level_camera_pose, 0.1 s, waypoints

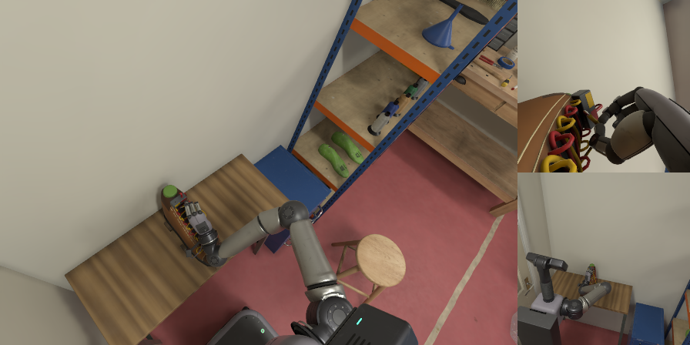R -92 853 384, -42 11 90, -26 -97 0, 0, tips 14 32 90, 16 45 92, 6 38 54, -8 36 48. Base. Camera 1043, 14 84 52, 99 -17 0
R477713346458511590474403500000t500500500i500500500m500500500r500500500 B500500500

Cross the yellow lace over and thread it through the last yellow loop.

R475714346458512590474403500000t501504498i501496498r500499501
